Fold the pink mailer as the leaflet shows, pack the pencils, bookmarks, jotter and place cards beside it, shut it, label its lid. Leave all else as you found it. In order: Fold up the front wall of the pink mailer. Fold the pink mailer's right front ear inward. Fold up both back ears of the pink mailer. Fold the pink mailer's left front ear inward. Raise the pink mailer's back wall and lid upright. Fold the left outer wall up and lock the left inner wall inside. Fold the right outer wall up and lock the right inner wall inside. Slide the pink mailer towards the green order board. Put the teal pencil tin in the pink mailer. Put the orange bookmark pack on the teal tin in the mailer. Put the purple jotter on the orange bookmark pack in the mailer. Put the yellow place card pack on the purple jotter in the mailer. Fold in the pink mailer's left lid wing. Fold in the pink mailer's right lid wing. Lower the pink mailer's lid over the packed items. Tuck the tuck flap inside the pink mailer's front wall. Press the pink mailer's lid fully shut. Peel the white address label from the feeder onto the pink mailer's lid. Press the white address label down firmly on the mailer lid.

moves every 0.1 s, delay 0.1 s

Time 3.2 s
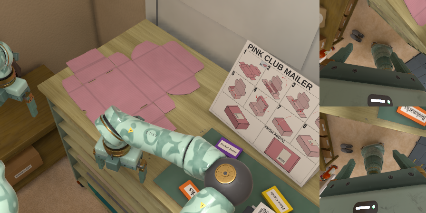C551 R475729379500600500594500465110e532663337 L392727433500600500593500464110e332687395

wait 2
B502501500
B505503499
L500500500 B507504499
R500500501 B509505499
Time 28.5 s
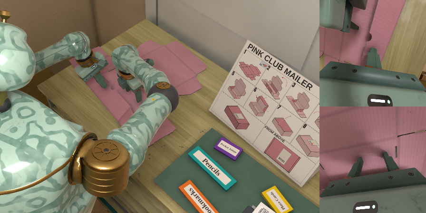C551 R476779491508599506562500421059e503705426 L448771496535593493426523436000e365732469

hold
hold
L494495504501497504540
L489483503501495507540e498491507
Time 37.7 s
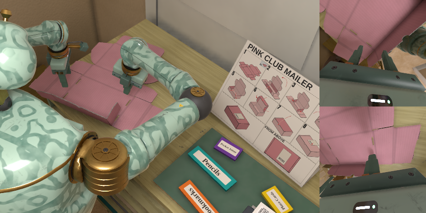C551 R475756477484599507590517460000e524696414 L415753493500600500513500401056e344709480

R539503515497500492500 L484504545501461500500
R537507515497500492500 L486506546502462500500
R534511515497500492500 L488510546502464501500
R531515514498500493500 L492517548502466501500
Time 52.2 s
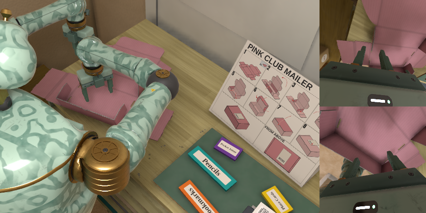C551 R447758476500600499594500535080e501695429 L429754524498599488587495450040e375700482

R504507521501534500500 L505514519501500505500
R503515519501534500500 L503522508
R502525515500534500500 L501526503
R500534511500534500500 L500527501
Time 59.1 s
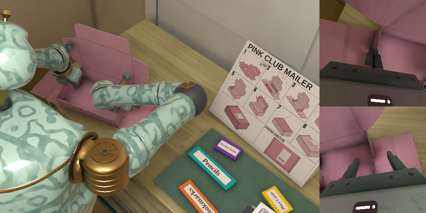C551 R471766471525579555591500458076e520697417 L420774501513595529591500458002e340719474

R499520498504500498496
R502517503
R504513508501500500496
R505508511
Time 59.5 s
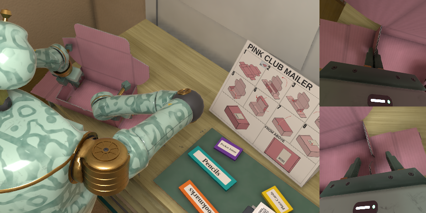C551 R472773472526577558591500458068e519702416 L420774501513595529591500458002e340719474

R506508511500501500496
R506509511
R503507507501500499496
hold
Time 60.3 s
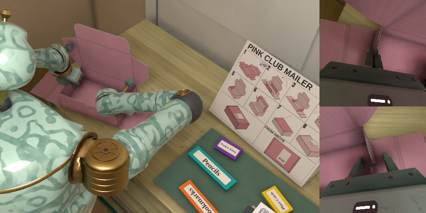C551 R473775476526578557591501458026e519703416 L420774501513595529591500458002e340719474

R502504502501500499474
hold
hold
hold
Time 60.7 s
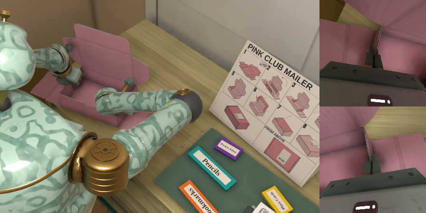C551 R473775476526578557591500458002e518702417 L420774500513595529591500458002e340719474

L501500501500500500500
hold
hold
hold
L500500501500500500510
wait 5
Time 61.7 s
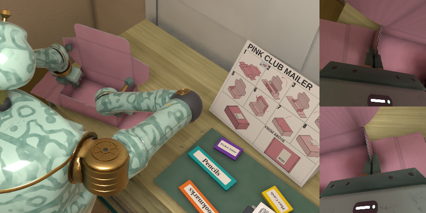C551 R473775476526578557591500458002e518702417 L420774501514595529591499458010e340719474

L501501500
hold
L501498500499500501500
L499488500496500503500
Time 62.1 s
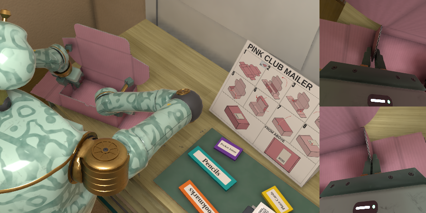C551 R473775476526578557591500458002e518702417 L420774501513595529591500458012e341719474

L499477500492500504500
L498466500489500505500
L494460502488500505500
L481469509488501502500
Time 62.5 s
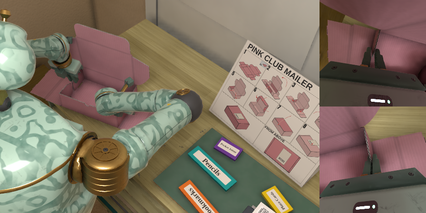C551 R473775476526578557591500458002e518702417 L419762501507598517591500458012e343709479

L466481517489501500500
L454490524490500498500
L449497526491500496500
L450506525492500494500
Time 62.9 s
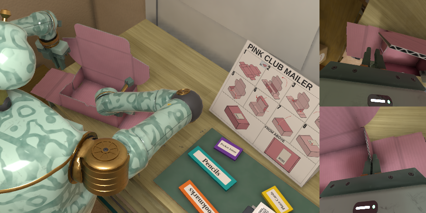C551 R473775476526578557591500458002e518702417 L402754509509600501590492458012e330704477

L454514523493500493500
L459525520494500491500
L465535517495500489500
L476542511495500489500
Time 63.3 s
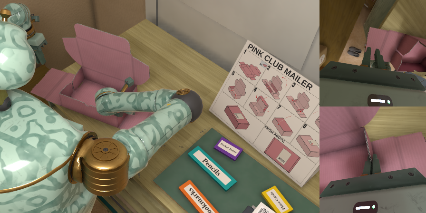C551 R473775476526578557591500458002e519702417 L383763518522597490588476459012e320708471

L487546506496500490500
L498546502496501491500
L506540498497501492500
L514524494498500494500
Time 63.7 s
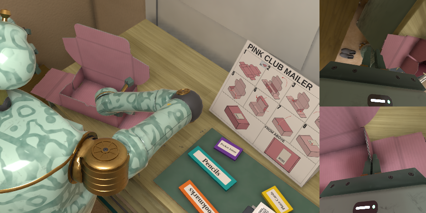C551 R473775476526578557591500458002e518702417 L378782521536591482583460461012e324717468

L519505492499500497500
L514488494500500499500
L508477497
L505474496
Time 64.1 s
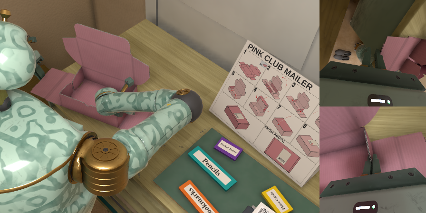C551 R473775476526578557591500458002e519702417 L383782518540590482581456462012e323716468

L506476494500500501500
L509479493
L514481493
L518484492
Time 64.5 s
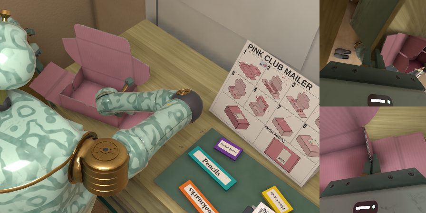C551 R474775476526577558591500459002e519702416 L386772516540590482582457462012e320712468

L521487491
R501506500 L523493490
L522500490500500501500
L515512494502500504500
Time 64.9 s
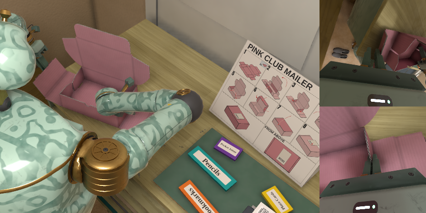C551 R474775476526577558591500459002e519702416 L394767512539590482582457462012e322712470

L510522496503501507500
L505526498504501511500
L504524498505500513500
L506514497505500511500
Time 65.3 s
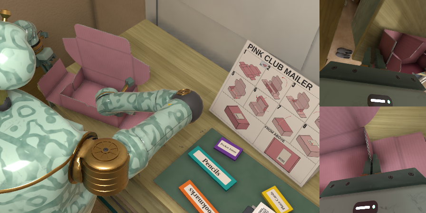C551 R474775476526577558591500458002e519702416 L397776511527595487586470460012e328715471

L509504494504500507500
L508497495
L507494496499500499500
L507491497497500495500
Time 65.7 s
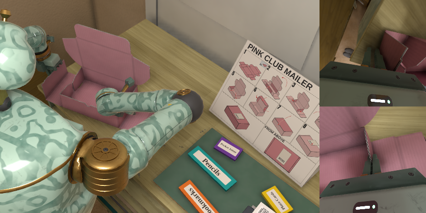C551 R474775476526577558591500459002e519702416 L399777509519598492589479459011e329715472

L508488496496501492500
L510486495495501490500
L512485495495500489500
L514485494495500489500
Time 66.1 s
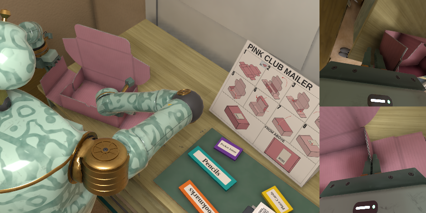C551 R474775476526577558591500459002e519702416 L401771508530594486586467460011e327714471

L514486494495501489500
L509492496
hold
L502500499499500499500
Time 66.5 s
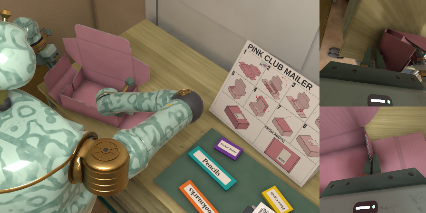C551 R474775476526577558591500459002e519702416 L405766507540590482581456462012e326714471

hold
L501501500
hold
hold
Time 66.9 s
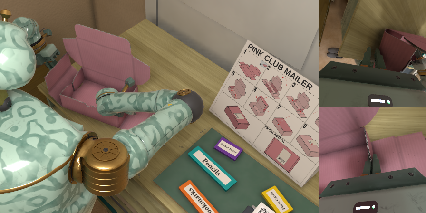C551 R474775476526577558591500459002e519702416 L405766507541589481581455462012e326714471

L494503501499499499536
L491503501499499498500
L503498496497500495500
L518491491496500491500
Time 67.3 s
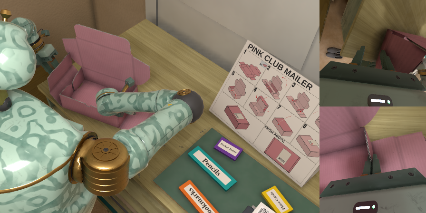C551 R474775476526577558591500459002e519702416 L403767507543588480580453464048e324714470

L526489489496500491500
L528491488497500493500
L527493488498500495500
L524494488498500497500
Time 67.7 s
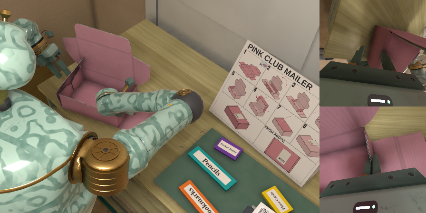C551 R474775476526577558591501459002e519702416 L413763502553581476574442466048e327716470

L521495490
L518497492
L514499495503499501500
L511501498506497502500
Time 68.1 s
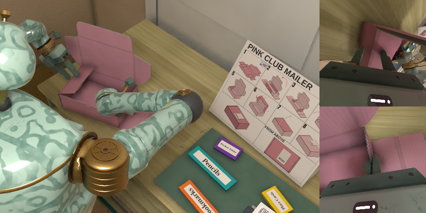C551 R474775476526577558591500459002e519702416 L421760498554580476573440467048e331717472

L508502500510496505500
L505504501513494507500
L505506502516493507500
L504508502518493508500
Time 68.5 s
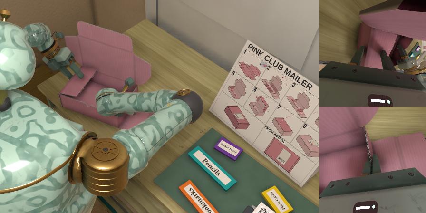C551 R474775476526577558591500458002e519702416 L424761498549587494580453464048e330716472

L504510502520494508500e506509498
L504512502521495508500
L504515502520496508500
L504515503518497507500
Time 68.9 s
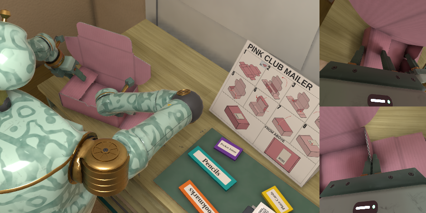C551 R474775476527577558591500458002e519702416 L425764499537589526588475460048e334720472

L504515503516498506500
L503515503514499507497
L502513502510500506500
L501512501507500506500
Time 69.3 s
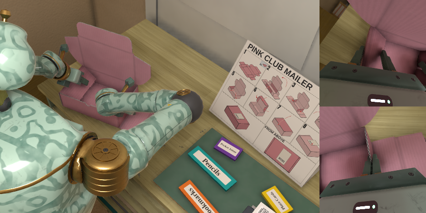C551 R474775476527577558591500458002e519703416 L425768500526584548591495459047e339725470

L498512502507500511500
L495510503507500515500
L494508504506500517500
L494507503505499518500
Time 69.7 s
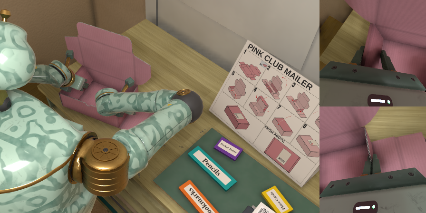C551 R474775476527577558591500458002e519703416 L424772501512581557590515459046e345727470

L496505502504499512500
hold
hold
L498503502499499500490
